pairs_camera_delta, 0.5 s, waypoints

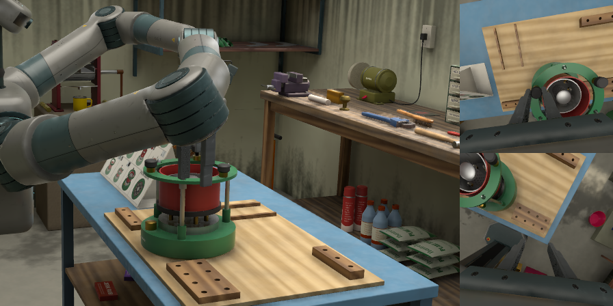R -70 47 1495, -4 97 22, 66 19 -73, 60. L -83 -18 1893, -4 97 22, 40 22 -89, 28. Base. Camera 646, 4 -97 -22

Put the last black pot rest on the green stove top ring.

R: position x=+0 y=+0 z=+1 rotation rx=+0.2 ry=-0.4 rz=-0.1 | L: position x=+0 y=+10 z=+2 rotation rx=-0.2 ry=+0.0 rz=-0.3 grip=-9 | base forward=+0 left=+0 turn_left=+0.0
